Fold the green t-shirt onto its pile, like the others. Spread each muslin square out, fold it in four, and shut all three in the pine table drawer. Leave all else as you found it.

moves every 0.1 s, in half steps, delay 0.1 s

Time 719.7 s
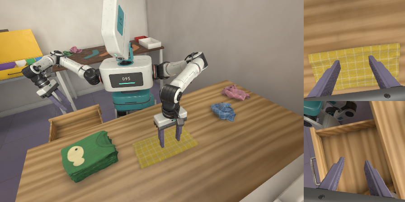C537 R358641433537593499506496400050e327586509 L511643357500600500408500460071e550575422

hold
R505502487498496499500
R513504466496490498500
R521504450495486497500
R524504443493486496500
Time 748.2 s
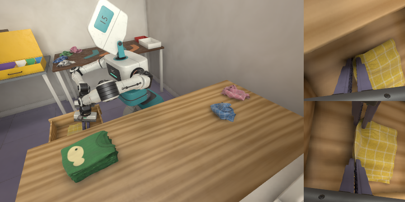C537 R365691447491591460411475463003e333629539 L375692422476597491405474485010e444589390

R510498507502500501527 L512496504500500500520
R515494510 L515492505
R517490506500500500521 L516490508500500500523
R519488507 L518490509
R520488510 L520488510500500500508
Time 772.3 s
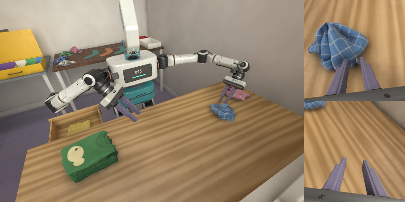C537 R475622380565574484476500403040e368611404 L609660447452580464441500581028e592607527

L501500503517506475496
L501502503517508475500
L501504503517508475500
L499504502517506475500
L497504501514506476497
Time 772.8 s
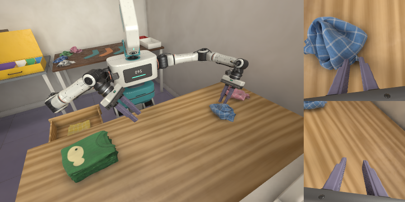C537 R475622380565574484476500403040e368611404 L609660447471594481446500584024e592603525

L496504503514506478500
L497504501512504481500
L497502501507502490500
hold
L502500501
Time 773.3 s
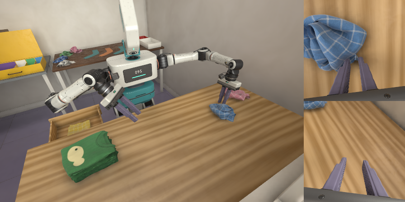C537 R475622380565574484476500403040e368611404 L609661448488599493450500587021e592601523

hold
hold
L498506499
L498510499
L499512502
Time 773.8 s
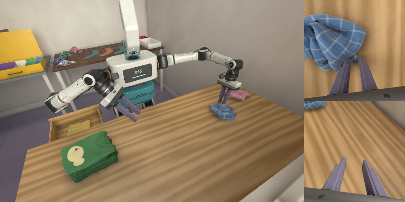C537 R475622380565574484476500403040e368611404 L609662448488599493450500587021e592601523

L499512502
L499512502e499496502
L498510499
L498506499
hold
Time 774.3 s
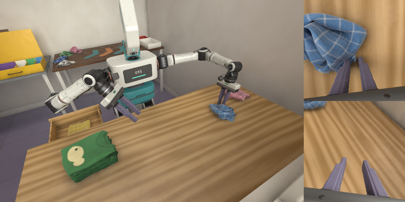C537 R475622380565574484476500403040e369612404 L608665448488599493450500587021e592601524

hold
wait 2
L499502502501500498495
L498502504501500498492
hold
L498500504
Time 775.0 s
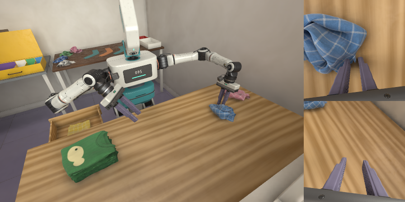C537 R475622380565574484476500403040e369612404 L608665448489599493450501587021e592601524

hold
L500500500500500500493
L500500500500500500493
L500500500500500500495
hold
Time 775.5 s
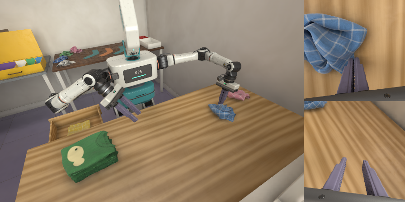C537 R475622380565574484476500403040e369612404 L608665449489599493450501587003e592602525

hold
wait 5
R502500501 L500486500498500504500
R504502502 L502470501496500507500
R503502504499500497500 L501458503496498507500
R504502504 L499452502496498507500
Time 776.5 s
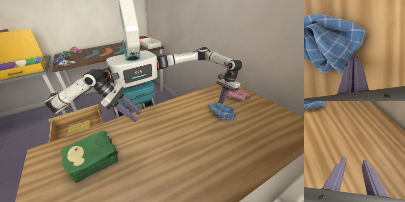C537 R475622380565574484476500403040e369612404 L608662449486599491450500587002e592601525

R504502504499498497500 L497448501495498509500
R506502505500498496500 L498446499495498511500
R504502506 L497442496492496512500
R504502506499500497500 L496438496492494512500
R506502505498498495500 L490436493491492513500
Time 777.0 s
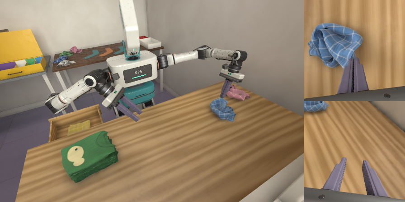C537 R477622382568572484477501403040e368613404 L608647449478596486447501585002e591599525

R506504505 L486434488490490515500
R507504508500498496500 L479432485488488514500
R509502509500498496500 L472430479487488516500e496484504
R507502508498498495500 L466430474486488518500e496480500
R507504508498500495500 L463428468486488518500
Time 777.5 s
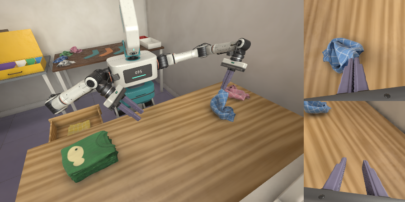C537 R479623384571569485478501402040e366614405 L603629445467591473439501579002e591595525

R507504508498500495500 L459428466486488518500
R507502508498498495500 L455426464484486519500
R508502511500498496500 L455426464484486519500
R508504511500498496500 L455428464485488517500
R509504509498498495500 L455432461484488514500
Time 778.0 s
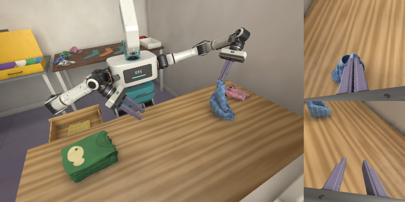C537 R481624386574565485479501402040e365616406 L592609436457579457430501571002e590591524

R507504508498498495500 L453432460482488513500
R509502509498498495500 L452434458482488513500
R509502509498498495500 L451436455484488514500
R507504508500498496500 L447438453485490512500e496486496
R505504507500498496500 L447440455483490512500e496486500
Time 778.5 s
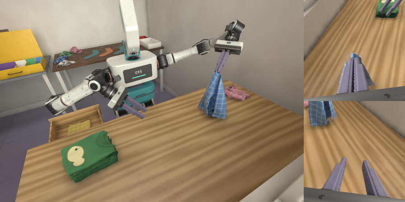C537 R483625388578561485481500402040e364617407 L578591425453566441422501563002e589589523

R507502508498498495500 L448444456483488512500
R507502508498500495500 L450446457486488511500
R507502508500500496500 L450448457486490511500
R507504508500498496500 L451452460486492511500
R508502506500498496500 L455456464488492510500
